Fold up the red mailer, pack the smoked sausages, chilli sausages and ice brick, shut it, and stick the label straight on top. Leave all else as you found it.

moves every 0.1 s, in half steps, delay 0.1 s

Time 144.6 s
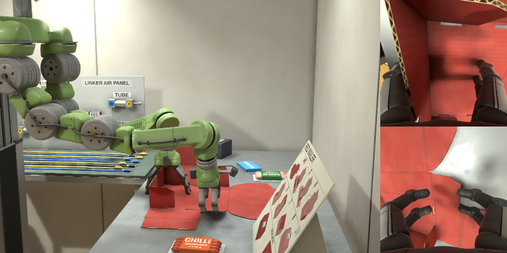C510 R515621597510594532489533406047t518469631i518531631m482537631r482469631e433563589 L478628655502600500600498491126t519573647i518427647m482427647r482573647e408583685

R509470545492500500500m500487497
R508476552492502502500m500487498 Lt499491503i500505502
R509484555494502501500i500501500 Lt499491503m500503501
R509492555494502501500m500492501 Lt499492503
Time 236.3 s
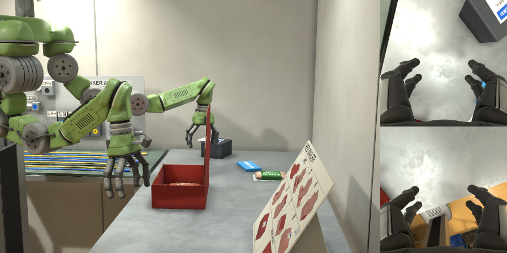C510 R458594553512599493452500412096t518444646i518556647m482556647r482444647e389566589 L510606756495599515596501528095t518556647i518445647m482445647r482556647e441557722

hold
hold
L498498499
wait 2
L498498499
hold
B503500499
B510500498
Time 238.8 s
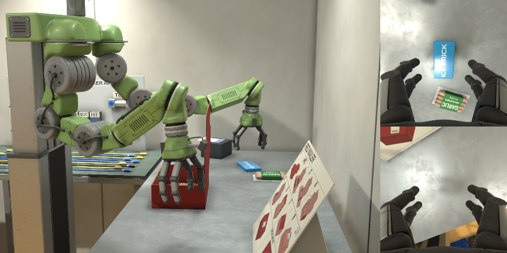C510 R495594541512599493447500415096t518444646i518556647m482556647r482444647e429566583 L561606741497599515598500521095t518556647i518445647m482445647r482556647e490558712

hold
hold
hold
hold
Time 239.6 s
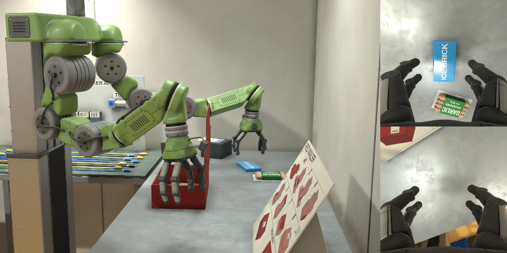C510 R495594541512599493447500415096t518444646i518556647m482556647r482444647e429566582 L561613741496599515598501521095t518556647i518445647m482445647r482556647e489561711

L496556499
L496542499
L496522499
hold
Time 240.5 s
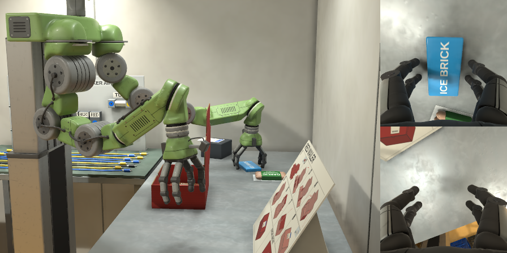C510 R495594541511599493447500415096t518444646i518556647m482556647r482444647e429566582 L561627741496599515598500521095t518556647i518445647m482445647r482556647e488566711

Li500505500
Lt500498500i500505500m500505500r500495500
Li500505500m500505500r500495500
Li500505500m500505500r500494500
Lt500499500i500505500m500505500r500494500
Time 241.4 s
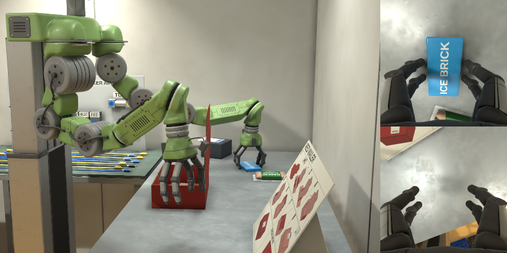C510 R495594541511599493447500415096t518444646i518556647m482556647r482444647e429566582 L561627741496599515598500521075t518547647i518456647m482455647r482546646e488566711

Lt500497500i500505500m500505500r500494501
Lt500496500i500505500m500505500
Lt500495500i500499500m500505500r500499500
Lt501500500i500499500m500499500
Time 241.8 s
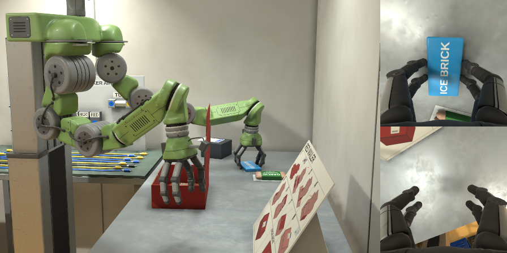C510 R495594541511599493447500415096t518444646i518556647m482556647r482444647e429566582 L561627741497599515598500521068t518543647i518460647m482459647r482543647e488566711

Lt500497500i500506500m500505500r500494500
Lt500494499i500513498m500511499r500488499
Lt500490499i500517498m500516498r500484499
Li500515498
Lm500514498
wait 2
L498462499
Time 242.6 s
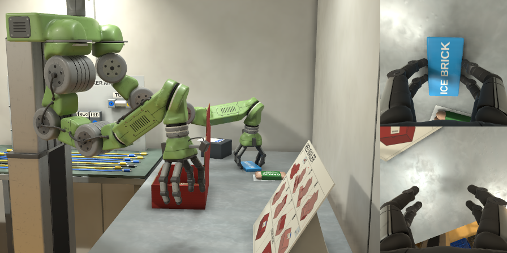C510 R495594541511599493447500415096t518444646i518556647m482556647r482444647e429566582 L561627741497599515598500521065t519542647i518461647m482461647r482542646e488566711

L498426499
L500406500501500498500
L498406500
L498408499
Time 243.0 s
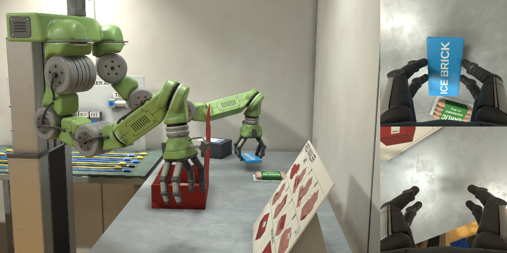C510 R496594541511599493447500415096t518444646i518556647m482556647r482444647e429566582 L561615741497599515598500521065t519542647i518461647m482461647r482542647e488563711

L498414499
L498444500
hold
hold
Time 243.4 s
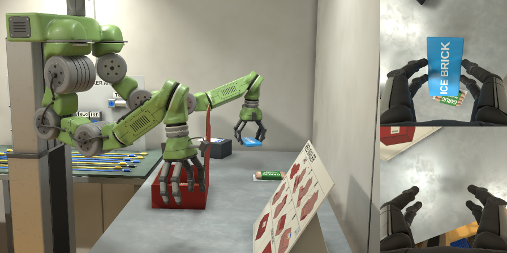C510 R495594541511599493447500415096t518444646i518556647m482556647r482444647e429566582 L561599741497599516598499521065t519542647i518461647m482461647r482542647e490555712

hold
L498496499 B496500501
B486500503
B471500506
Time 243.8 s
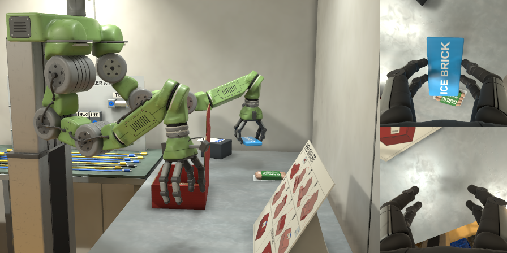C510 R496594541511599493447500415096t518444646i518556647m482556647r482444647e429566583 L561599741497599516598500522065t519542647i518461647m482461647r482542647e489555712

B457500509
B447499511
B442499512
B442499512
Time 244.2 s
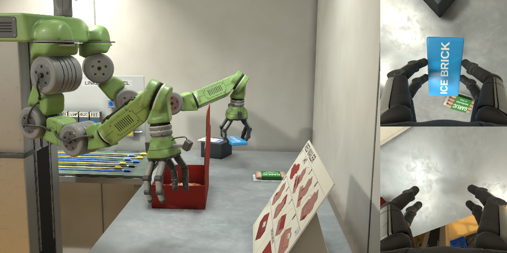C510 R481594546511599493449500414096t518444646i518556647m482556647r482444647e413566586 L542599747496599515597500524065t519542647i518461647m482461647r482542647e470555716

B447500512
B456500510
B468500507
B483500503
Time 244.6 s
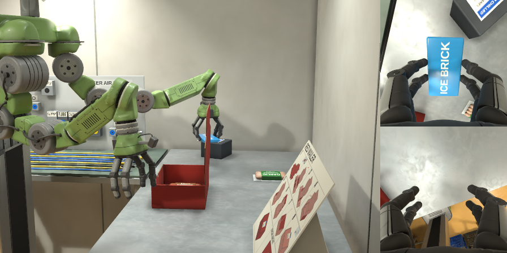C510 R461594552512599493452500412096t518444646i518556647m482556647r482444647e393566589 L514599755496599515596499527065t519542647i518461647m482461647r482542647e446555721

hold
hold
hold
hold
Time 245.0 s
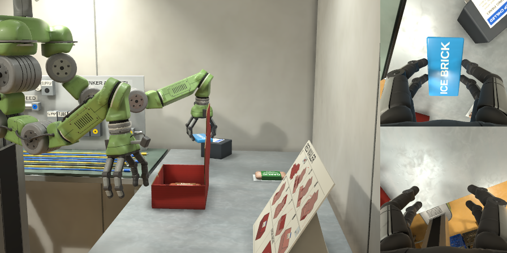C510 R458594553512599493452500412096t518444646i518556647m482556647r482444647e389566589 L510599756496599515596499528065t519542647i518461647m482461647r482542647e441555722

hold
hold
hold
hold
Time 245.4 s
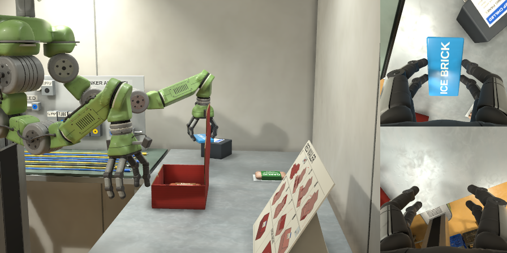C510 R457594553512599493452500412096t518444646i518556647m482556647r482444647e389566589 L510599756496599515596499528065t519542647i518461647m482461647r482542647e441555722

hold
hold
L470496462500504500500
L443496423500508500500
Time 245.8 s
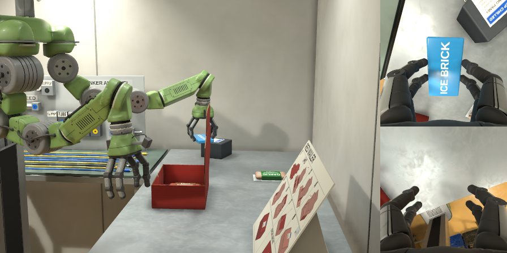C510 R458594552512599493452500412096t518444646i518556647m482556647r482444647e389566589 L510599756496599515596500528065t519542647i518461647m482461647r482542647e441555722

L432496405500510500500
L434496405500510500500
L437498406499508502500
L439500408499508502500
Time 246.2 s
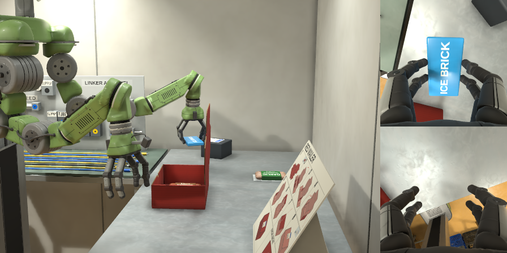C510 R458594552512599493452500412096t518444646i518556647m482556647r482444647e389566589 L496599735498599516598498520065t519542647i518461647m482461647r482542647e425563709

L439500408499510502500
L440500405499510502500
L447498399499510502500
L459498395499510502500
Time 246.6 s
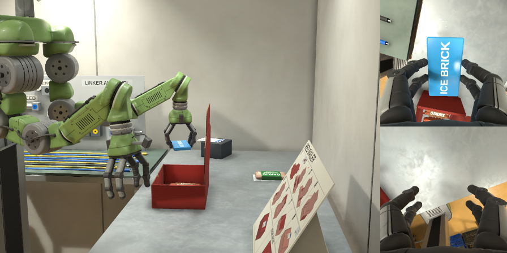C510 R458594552512599493452500412096t518444646i518556647m482556647r482444647e389566589 L486599718499599516599499514065t519542647i518461647m482461647r482542647e414565702

L473500393499510502500
L487500392500510502500t499491499i501514498m501513498r501484498
L501500391500510500500
L509500391498510500500
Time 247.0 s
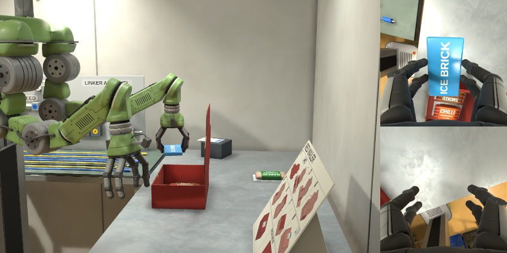C510 R458594552512599493452500412096t518444646i518556647m482556647r482444647e389566589 L480599695499599516600499507065t519542647i518461647m482461647r482542647e409563694

L518500393498510500500i501514498m501514498r501485498
L524498394498510500500
L525498396498510500500
L525498396498508499500
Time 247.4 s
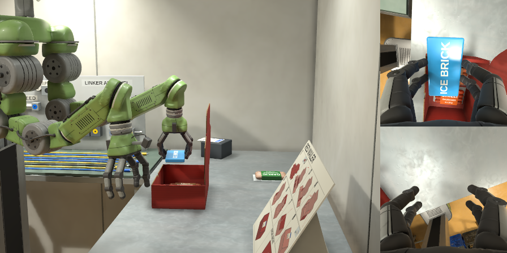C510 R458594552512599493452500412096t518444646i518556647m482556647r482444647e389566589 L484599671500599516600500499065t518542647i518461647m482461647r482542647e415562685

L526498395498508499500
L524496402498510499500
L514496439
L503498479
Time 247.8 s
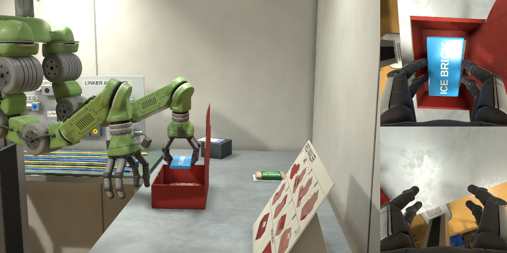C510 R458594552512599493452500412096t518444646i518556647m482556647r482444647e389566589 L491599649500599516600501493065t518542647i518461647m482461647r482542647e425560673

hold
hold
hold
hold
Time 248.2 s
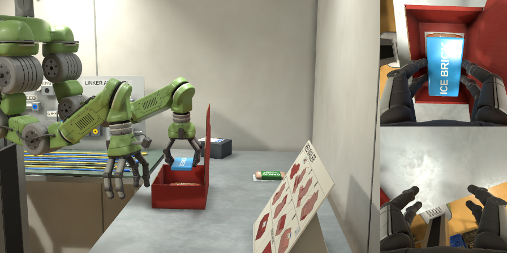C510 R458594552512599493452500412096t518444646i518556647m482556647r482444647e389566589 L491599646501599515600500492065t518542647i518461647m482461647r482542647e426560672

L499498502
L499498504
hold
L497498505
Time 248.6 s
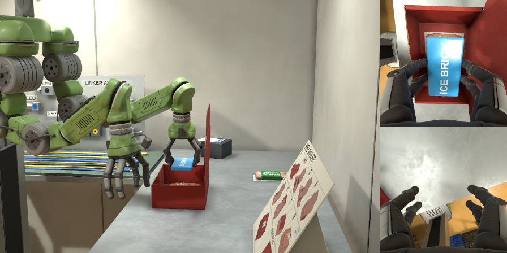C510 R458594552512599494452500412096t518444646i518556647m482556647r482444647e389566589 L491599646501599515600500492065t518542647i518461647m482461647r482542647e426560672

hold
hold
L499538502e496518501
L499576502
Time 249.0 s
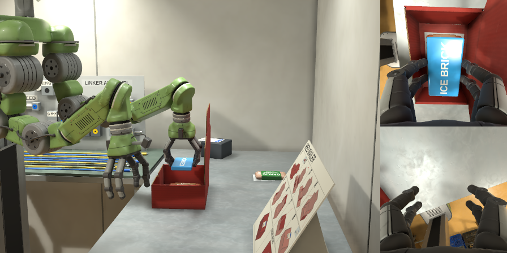C510 R458594552512599494452500412096t518444646i518556647m482556647r482444647e389566589 L492600646502599515600500492065t518542647i518461647m482461647r482542646e425562672

L499590502
L499580502e493540504
Re502498500 L497560503e495528503
L497536503
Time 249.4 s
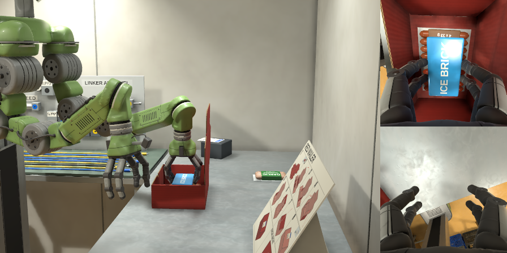C510 R458594552512599494452500412096t518444646i518556647m482556647r482444647e389566589 L492619646501599516600500492065t518542647i518461647m482461647r482542647e424571673

L499514502
hold
hold
hold
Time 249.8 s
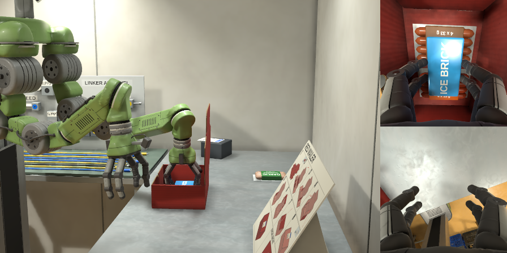C510 R458594552512599494452500412096t518444646i518556647m482556647r482444647e389566589 L492622646501599515600500492065t518542646i518461647m482461646r482542646e424572673

R526480514503514497500t500510500i500495500m500495500r500504500 Lt500495500i500507500m500507500r500493500
R554462526509528494500t500515500i500489500m500489500r500510500 Lt500501500i500501500m500501500r500500501
R567454531511532493500t500514500i500488500m500488500r500511500 Li500499500m500499500r500501500
R567456531511532493500t500506500i500488500m500488500r500511500 L499494502t500501500i500498500m500498500r500501500
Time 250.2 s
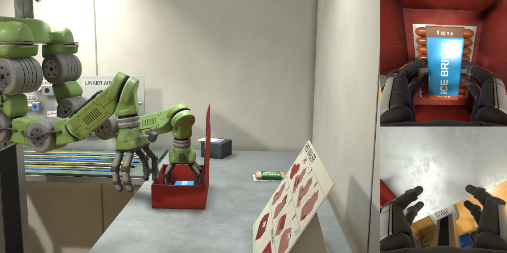C510 R465589556514599496441505419078t518455647i518549647m482549647r482450647e394564588 L492621646501599515600500492067t518544647i518460647m482460647r482543647e424572673

R565454532511532493500i500488500m500488500r500511500 L499456502t500502500i500498500m500498500r500502500
R563454530511532493500t500501500i500488500m500488500r500511500 L499414502t500503500i500497500m500497500r500502500
R563454530513532493500t500504500i500488500m500488500r500512500 L498392509t500508500i500490500m500490500r500508500e504428501
R561456533513532495500t500508500i500489500m500488500r500512500 L496394519495500497500t500509500i500488500m500488500r500510500
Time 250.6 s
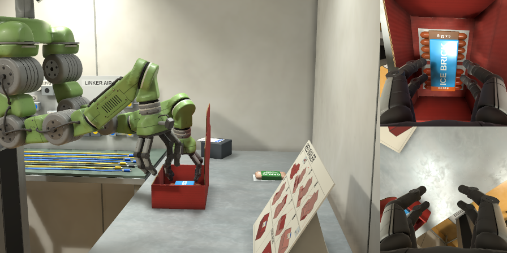C510 R480580562517599501424513437061t518459647i518535647m482536647r482462647e406558586 L492610647502599515600499492072t518546647i518458647m482458647r482545647e424567673

R560458537513532495500t500512500i500495500m500495500r500507500 L498404544488502493500r500508500
R557464542513532495500t500512500i500495500m500495500r500506500 L498418568484502492500
R552466547511532495500t500502500i500496499m500496499r500505499 L501422580481502490500
R547472552511532495500t500504499i500489498m500489498r500512498 L501426582481502488500
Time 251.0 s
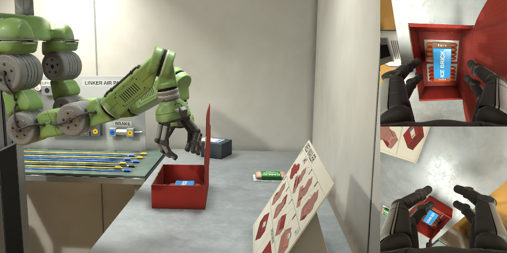C510 R494572570520598506411520459040t518472647i518527647m482527647r482472647e417551585 L492590657508600506599493491091t518554647i518447647m482447647r482554647e421557679

R544476557514530497500t500501500i500499500m500499500r500502500 L501426582480502486500
R541480560516530496500t500506499i500496499m500496499r500504499 L503426583478502487500
R536486563516532496500t500502501i500504501m500504501r500496501 L516432583481502488500
R533490570514532497500 L533440578483502490500e518468543
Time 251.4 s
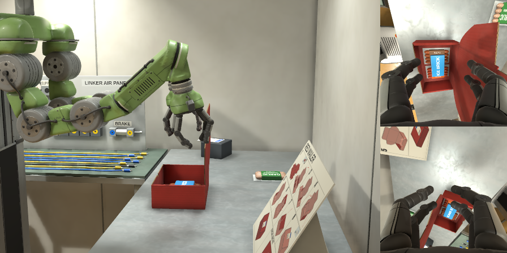C510 R503567583523597511405525483032t518474646i518522646m482522646r482478646e425549588 L493574674519598490598481492091t518554647i518447647m482447647r482554647e417554690

R530494575514532499500 L557456569486502493500e542466537
R525496572514530499500 L577472558490502494500e561468531
R515498546510518500500 L593490544e571470522
L591500530e573472513
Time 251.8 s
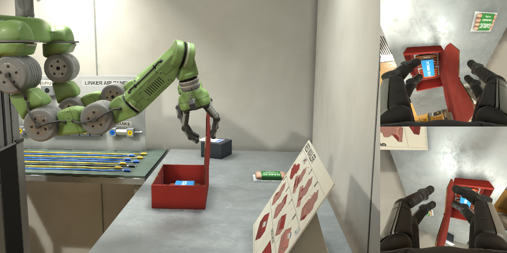C510 R510566599526595515404525508035t518474647i518525647m482525647r482475647e431552595 L510566689523595481597475492091t518554647i518447647m482447647r482554647e428545700

R496498499 L557500513
hold
hold
L495498497
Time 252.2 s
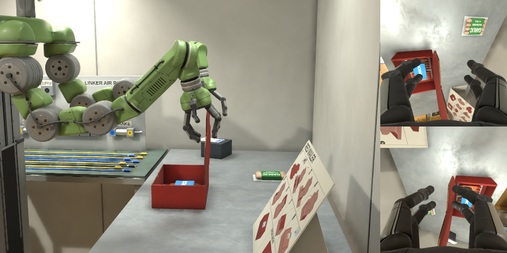C510 R510566599526595515404525508035t518474647i518525647m482525647r482475647e431552595 L517566691523595481596475492091t518554647i518447647m482447647r482554647e434543701

hold
hold
hold
R498500500 L498500499
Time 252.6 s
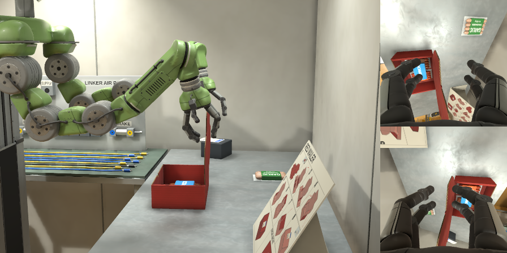C510 R510566599526595515404525508035t518474647i518525647m482525647r482475647e431552595 L517566691524595481596475492091t518554647i518447647m482447647r482554647e434543701

hold
L496498499
hold
hold
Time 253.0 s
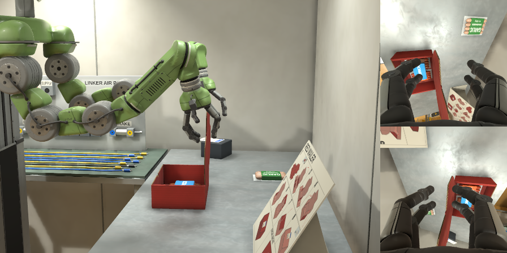C510 R510567599526595515404525508035t518474647i518525647m482525647r482475647e431553595 L517567691524595481596474492091t518554647i518447647m482447647r482554647e434543701

hold
R500510502501500512500t500503500i500499500m500499500r500502500 L500512498501500512500t501491500i500505500m500505500r500495500
R501522506502500526500t500505499i500494499m500494499r500506499 L501524496502500526500t501485500i500510500m500511500r500490500
R502530508504500534500t500503500i500498500m500498500r500503500 L503530493502500534500i500511500m500512500r500489500
R501536506504500532500t500503499i500498499m500498499r500503499 L501534494504500532500t500493500i500512500m500512500r500489500
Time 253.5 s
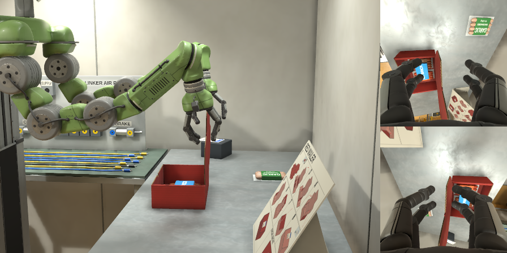C510 R510569600517597516402516508031t518477647i518524646m482524646r482477647e433548595 L517569690514597482598484492080t519547647i518451647m482451647r482550647e438539700

R500544508501500520500t500506498i500494498m500494498r500507498e519482502 L496544493503500520500i500512500m500512500r500488500
R496554509500500510500t500502500i500499500m500499500r500502500e505506505 L494554491500500510500t500498500i500512500m500512500r500488500
R493558512t500504499i500495499m500495499r500506499e497524505 L491558490t500495500i500512500m500512500r500488500e508522498
R493552512t500498501i500502501m500502501r500497501e495532505 L491552490t500489500i500512500m500512500r500488500
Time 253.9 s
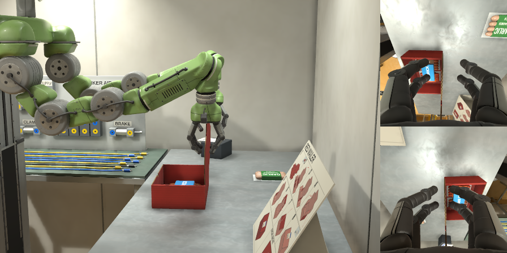C510 R511580602500599517400498508021t518482646i518519645m482519645r482482645e437542596 L518580689497598483600501492059t519540647i518465647m482465647r482536647e443536699

R496532507i500501501m500501501 L494532493t500488500i500512500m500511500r500488500
Rt500497501 Lt500488500i500506500m500505500r500494500
Ri500501501m500501501 L500498500t500494500i500504500m500504500r500495500
R498498499 Lt500495500
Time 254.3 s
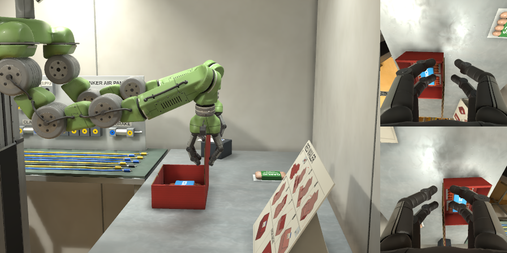C510 R510587603500598517400498508024t518480647i518520646m482520646r482480646e436547597 L517587687497598483600501492031t519525647i518478647m482477647r482523647e442541699

Rt500503500i500498500m500498500r500502500 Lt500498499i500505499m500505499r500495499
Rt500505500i500495500m500495500r500504500 Lt500498500i500503500m500502500r500497500
Rt500505500m500495500 Lt500495500i500505500m500505500r500495500
Rt500505500i500495500m500495500r500504500 Li500505500m500504500r500495500
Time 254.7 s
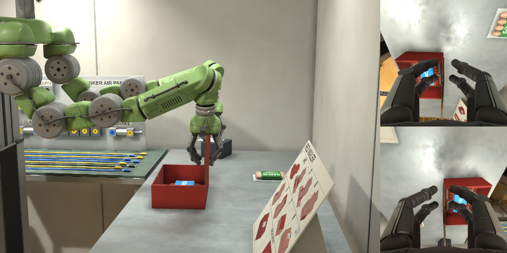C510 R510587603500598517400498508021t518482647i518519647m482519647r482481646e436547597 L517587687497598482600501492025t519522646i518481646m482481646r482520646e442541699

Rt500505500i500495500m500495500r500504500 Lt500495500i500505500m500505500r500495500
Rt500505500i500495500m500495500r500504500 Lt500495500i500505500m500505500r500495500
Rt500505500i500495500m500495500r500504500 Lt500495500i500505500m500505500r500495500
Rt500505500i500495500m500495500r500504500 Lt500495500i500505500m500505500r500495500
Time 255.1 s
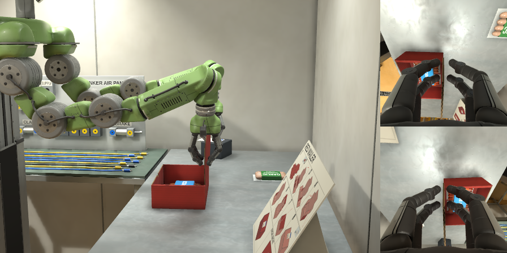C510 R510587603500598517400498508009t518488647i518513647m482513647r482486646e436547597 L517587687497598482600501492014t519516647i518486647m482486647r482514647e442541699

Rt500505500i500495500m500495500r500504500 Lt500495500i500505500m500505500r500495500
Rt500505500i500495500m500495500r500504500 Lt500495500i500505500m500505500r500495500
Rt500500499i500499500m500499500r500504501 Lt500495500i500506500m500505500r500495500
Rr500505500 Lt500495500m500505500r500495500
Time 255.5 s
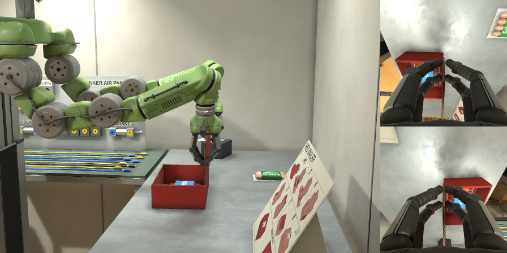C510 R510587603500598517400499508000t518493647i518509647m482508647r482490646e436547597 L517587687497598482600501492002t519510647i518491647m482491647r482509647e442541699

Rt500502499i500497499m500498499r500503500 Lt500498499i500504498m500503498r500496498
Rt500507498i500492497m500492497r500505497 Lt500495497i500509495m500508495r500491495
Rt500510497i500487495m500487495r500510495 Lt500492496i500514493m500513493r500487493
Rt500511495i500484493m500484493r500513493 Lt500491496i500514493m500514494r500486493
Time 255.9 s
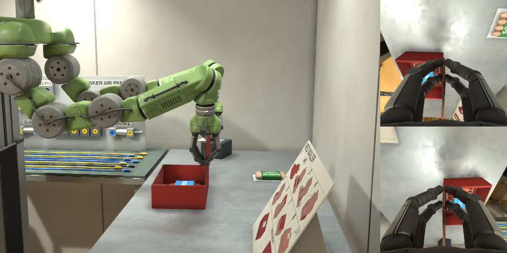C510 R510587603500598517400498508000t518493647i518509647m482508647r482492647e436547596 L517587687497598482600501492000t519508647i518493647m482492647r482507647e442541699

R496498499500502500500 L496498499500496500500
R490498500502516500500 L490498500500484500500
R484498502503530497500m500486493 L484498500498470499500
R481498505503536497500e478520501 L479498499498464499500
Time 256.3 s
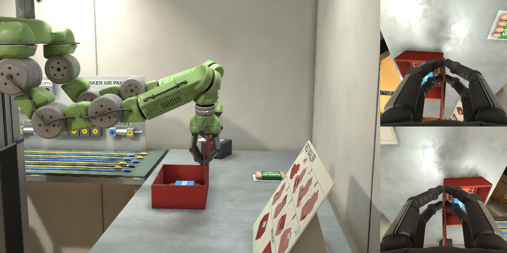C510 R509587603502598518401499516000t518494647i518507647m482507647r482493646e434550596 L516587687499598482600501500000t519508646i518494646m482493646r482507646e440544699

R479498505504538499500 L479498499496464499500
R481498507504538499500 L481498496496464499500
R481500509503536497500 L480500494496462499500
R481498509503536495500 L480498494495462497500
